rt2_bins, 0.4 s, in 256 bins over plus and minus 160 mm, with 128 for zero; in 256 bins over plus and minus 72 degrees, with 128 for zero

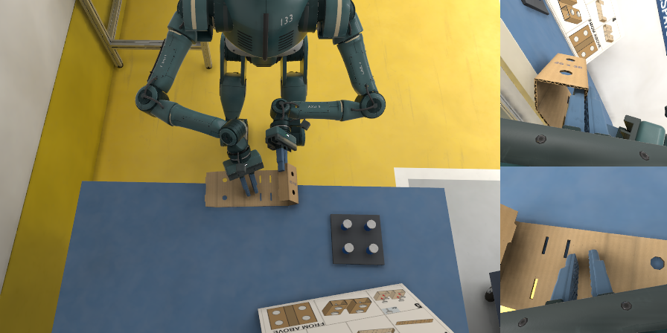R 576 -39 18, 58 26 -77, 40 -92 -1, 15. L 514 57 52, 100 3 0, 1 -61 79, 2. Base. Camera 956 -18 1162, -37 -2 -93, -2 100 -2

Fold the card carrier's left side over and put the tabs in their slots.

0 128 128 128 128 128 128 219 128 108 114 184 128 128 255 128 128 128
